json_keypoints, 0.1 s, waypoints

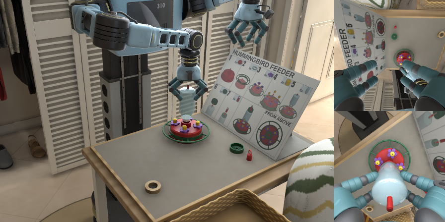R 320 28 163, 0 0 -100, 51 86 0, 37, tips 19 -26 113, 19 27 114, -19 27 114, -19 -27 114. L 446 157 378, 0 0 -100, 0 -100 0, 45, tips 19 31 115, 19 -31 115, -19 -31 115, -19 31 115. Base. Camera 1225 -672 711, -73 50 -46, 55 83 1
{"right": {"points": [320.3, 28.0, 283.4, 305.6, 3.9, 163.4, 334.6, 52.6, 163.5], "thumb": [18.6, -26.4, 112.6], "index": [18.6, 26.5, 113.6], "middle": [-18.6, 27.1, 113.7], "ring": [-18.6, -26.9, 113.5]}, "left": {"points": [446.5, 157.0, 498.1, 446.3, 124.2, 378.1, 446.3, 189.6, 378.0], "thumb": [18.6, 30.8, 114.7], "index": [18.6, -30.8, 114.7], "middle": [-18.6, -30.8, 114.7], "ring": [-18.6, 30.9, 114.7]}, "base": [0.0, 0.0, 0.000]}

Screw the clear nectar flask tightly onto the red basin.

{"right": {"points": [321.0, 27.1, 278.4, 309.9, 9.8, 158.3, 331.8, 46.0, 158.5], "thumb": [18.6, -12.6, 105.7], "index": [18.6, 4.5, 101.7], "middle": [-18.6, 4.1, 99.8], "ring": [-18.6, -4.4, 101.4]}, "left": {"points": [446.4, 156.0, 498.5, 446.3, 123.3, 378.4, 446.2, 188.9, 378.5], "thumb": [18.5, 31.5, 115.1], "index": [18.6, -30.9, 114.7], "middle": [-18.6, -30.9, 114.7], "ring": [-18.6, 31.0, 114.6]}, "base": [0.1, 0.1, 0.000]}
